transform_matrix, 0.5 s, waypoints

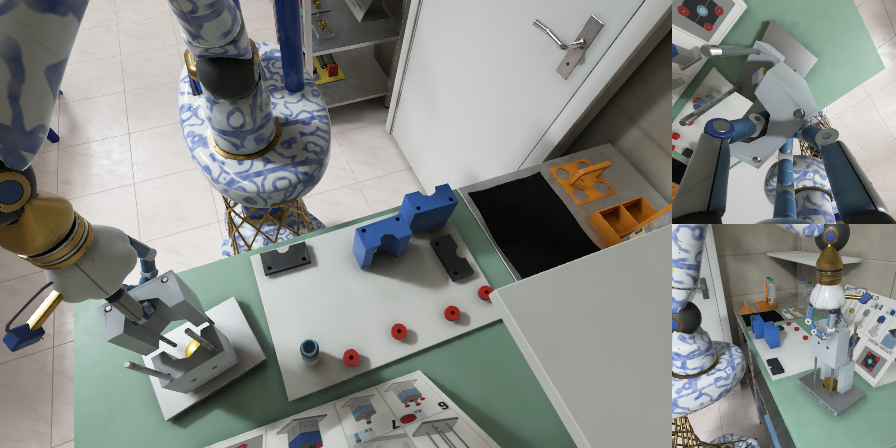R 438 -203 1056, 4 6 -100, -94 -32 -6, 12, tips 0 -22 146, 0 8 144, -9 8 142. Base. Camera 671 -16 1535, -46 19 -87, 33 94 3
matrix: 0.325 -0.945 0.043 0.438 -0.945 -0.322 0.056 -0.203 -0.039 -0.059 -0.997 1.056; gripper: 0.012; thumb: 0.000 -0.022 0.146; index: 0.000 0.008 0.144; middle: -0.009 0.008 0.142
base: 0.000 0.000 0.000

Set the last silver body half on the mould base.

matrix: 0.327 -0.940 0.094 0.435 -0.945 -0.322 0.060 -0.203 -0.026 -0.108 -0.994 1.029; gripper: 0.022; thumb: 0.000 0.009 0.128; index: -0.027 -0.015 0.113; middle: 0.016 -0.010 0.121
